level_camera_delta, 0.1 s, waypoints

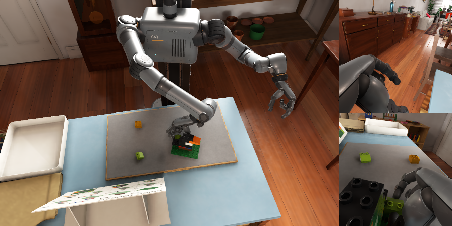R 7 1006 600, -18 89 -42, -93 -1 37, 14, tips 18 25 108, 26 66 110, 6 45 64, -14 43 57. L 454 866 645, -40 74 -55, -80 1 59, 26, tips 17 -17 123, 26 -76 125, 6 -44 75, -13 -40 67. Base. Camera 1029, -2 80 60, 100 3 0

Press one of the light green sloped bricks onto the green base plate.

R500499500500500500505t500496500i500503500m500500500r500500499 L499501501500500500501t500500500i500500500m500500499r500500500 B500500500
